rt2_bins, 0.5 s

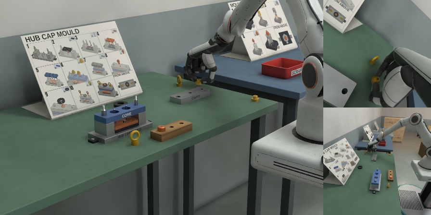R 719 -275 20, 5 1 -100, 100 -1 5, 8, tips 24 44 154, 25 86 157, 9 62 96, -14 58 85, -30 57 77. Base. Camera -550 1365 608, 63 -71 -32, -75 -67 -1

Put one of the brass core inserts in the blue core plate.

0 128 128 142 128 128 128 255 128 128 128 128 128 128 128 128 129 128 129 128 128 128 128 128 128 128
